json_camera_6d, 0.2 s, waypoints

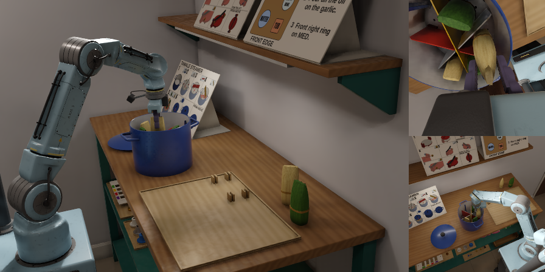R -165 -52 1625, 5 93 35, 1 35 -94, 32. Camera 706, -5 -93 -35
{"arm": {"position": [-0.165, -0.052, 1.625], "rotation": [0.999, -0.051, -0.013, 0.006, 0.354, -0.935], "gripper": 0.032}}

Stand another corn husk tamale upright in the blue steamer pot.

{"arm": {"position": [-0.165, -0.023, 1.636], "rotation": [0.999, -0.051, -0.013, 0.006, 0.352, -0.936], "gripper": 0.023}}
